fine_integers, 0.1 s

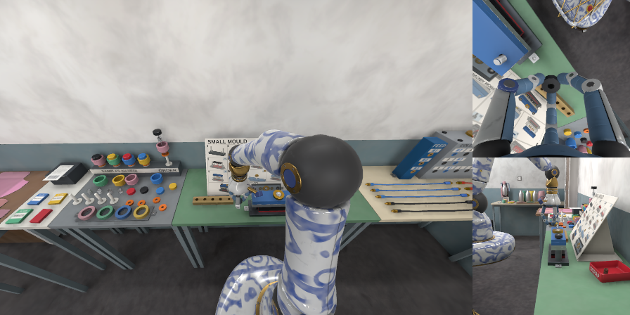R 422 83 118, -1 0 -100, -28 96 0, 25, tips 0 -20 146, 17 10 146, -19 11 146. Base. Camera 24 141 702, 76 -9 -65, -11 -99 0
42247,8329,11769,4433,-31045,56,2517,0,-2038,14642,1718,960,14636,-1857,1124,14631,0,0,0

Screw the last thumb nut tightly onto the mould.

43393,4375,15148,10121,-29600,37,1074,0,-531,13967,-140,-103,13582,-60,15,13633,-3,3,0
